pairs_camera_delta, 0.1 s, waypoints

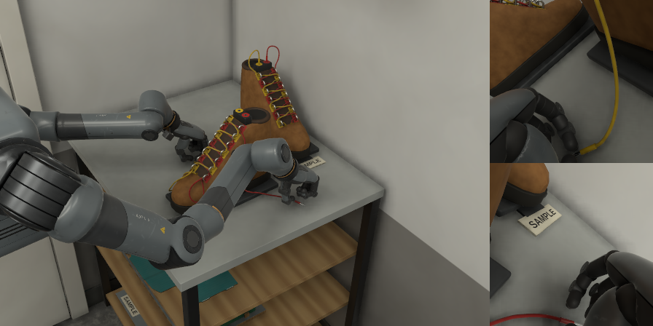R 134 94 1482, -1 81 58, 81 -34 49, 6, tips 17 30 107, 25 62 109, 6 44 75, -13 40 67. L -146 -9 1647, -2 82 57, -87 27 -41, 0, tips 17 -37 107, 25 -56 109, 6 -44 69, -13 -42 61. Base. Camera 951, 0 -81 -58

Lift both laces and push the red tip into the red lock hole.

R: position x=+0 y=+0 z=-1 grip=+1 thumb thumb_x=+0 thumb_y=+0 thumb_z=+0 index index_x=+0 index_y=+1 index_z=-1 middle middle_x=+0 middle_y=+0 middle_z=+0 ring ring_x=+0 ring_y=+0 ring_z=+0 | L: position x=+0 y=+0 z=+0 grip=+4 thumb thumb_x=+0 thumb_y=+6 thumb_z=+0 index index_x=+1 index_y=-7 index_z=+0 middle middle_x=+0 middle_y=+0 middle_z=+4 ring ring_x=+0 ring_y=+1 ring_z=+4 | base forward=+0 left=+0 turn_left=+0.0
